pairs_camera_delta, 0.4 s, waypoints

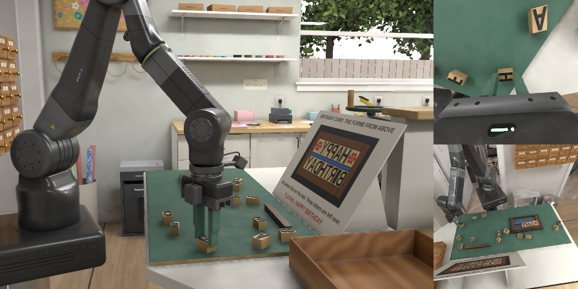R -21 188 833, -1 99 16, 66 12 -74, 33. Camera 355, 0 -99 -16

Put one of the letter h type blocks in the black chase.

position x=+0 y=-14 z=-2 rotation rx=-0.1 ry=-0.8 rz=-0.3 grip=-8
